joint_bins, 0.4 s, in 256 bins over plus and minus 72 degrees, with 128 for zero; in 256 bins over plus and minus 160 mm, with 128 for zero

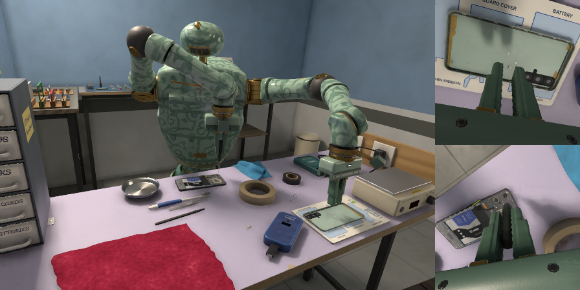R joints 147 -3 -117 99 -73 73 60, 453 58 100, 1 -1 -100, -5 100 -1, 11. L joints 126 37 -124 62 -94 86 17, 691 351 53, 8 1 -100, 39 -92 2, 12. Torso joints 139. Base. Camera 1282 -34 419, -94 9 -34, 8 100 5

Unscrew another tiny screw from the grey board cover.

134 125 122 128 139 122 213 0 128 128 128 128 128 128 128 29 128 128 128 128
